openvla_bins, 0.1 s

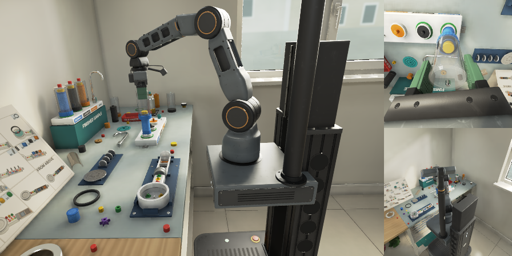R -214 -144 1000, 3 94 35, 20 34 -92, 55. Base. Camera 427, -4 -94 -35

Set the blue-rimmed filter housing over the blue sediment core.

128 139 132 128 128 128 122 128 128 128
